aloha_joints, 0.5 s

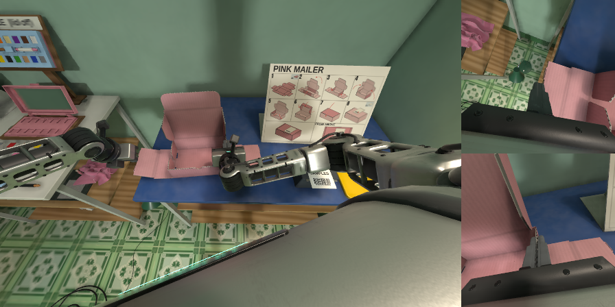R joints 41 31 -91 104 -25 -87 104, 474 -133 835, 89 -21 -40, -23 -97 0, 2. L joints 72 47 -99 93 57 -52 46, 522 217 830, 38 -8 -92, -23 -97 -1, 0. Torso joints 449. Base. Head -19 55. Camera 107 -23 1311, 54 -19 -82, -33 -95 0
[1.252, 0.815, -1.729, 1.623, 1.002, -0.900, 0.803, 0.00, 0.715, 0.541, -1.591, 1.807, -0.432, -1.512, 1.808, 0.02, 0.449, 0.000, 0.000, 0.000, -0.333, 0.960]

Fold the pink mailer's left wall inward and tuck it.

[1.213, 0.870, -1.673, 1.694, 1.039, -0.774, 0.823, 0.38, 0.714, 0.535, -1.596, 1.790, -0.437, -1.504, 1.812, 0.00, 0.448, 0.000, 0.000, 0.000, -0.332, 0.959]
